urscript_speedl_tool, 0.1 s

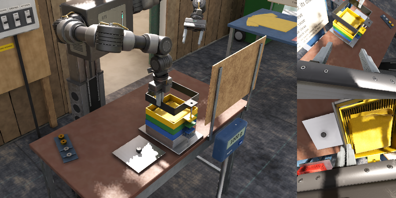R 58 811 1197, -1 100 0, 70 0 72, 3. L 231 650 1531, -22 71 -67, -95 0 31, 71. Base. Camera 1049, 0 55 83, 100 -1 0

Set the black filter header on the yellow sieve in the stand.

speedl(in_tool([-0.004, 0.002, 0.022, -0.03, -0.03, 0.00]), a=5) # right
rq_move(254) # right
speedl(in_tool([0.000, 0.000, 0.000, 0.00, 0.00, 0.00]), a=5) # left
rq_move(90) # left
set_base([0.000, 0.000, 0.00])
